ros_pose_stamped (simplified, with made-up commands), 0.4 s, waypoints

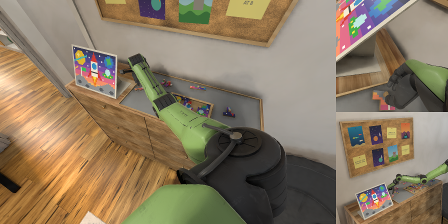R 735 -312 57, -1 -1 -100, 94 -34 0, 18, tips 14 30 124, 24 63 125, 6 63 126, -10 40 66. Base. Head -40 52. Camera 108 -48 574, 47 -39 -79, -64 -77 0
pose: {position: {x: 0.7349, y: -0.3120, z: 0.0567}, orientation: {x: 0.819, y: 0.574, z: -0.004, w: 0.001}}
gripper: {position: 0.0178}
thumb: {thumb_x: 0.0144, thumb_y: 0.0301, thumb_z: 0.1241}
index: {index_x: 0.0239, index_y: 0.0630, index_z: 0.1254}
middle: {middle_x: 0.0062, middle_y: 0.0629, middle_z: 0.1256}
ring: {ring_x: -0.0099, ring_y: 0.0402, ring_z: 0.0660}
base: {forward: 0.0000, left: 0.0000, turn_left: 0.000}
head: {pan: -0.696, tilt: 0.908}

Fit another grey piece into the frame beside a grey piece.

pose: {position: {x: 0.7349, y: -0.3122, z: 0.0349}, orientation: {x: 0.819, y: 0.574, z: -0.004, w: 0.001}}
gripper: {position: 0.0133}
thumb: {thumb_x: 0.0154, thumb_y: 0.0331, thumb_z: 0.1241}
index: {index_x: 0.0239, index_y: 0.0610, index_z: 0.1254}
middle: {middle_x: 0.0062, middle_y: 0.0609, middle_z: 0.1251}
ring: {ring_x: -0.0098, ring_y: 0.0402, ring_z: 0.0654}
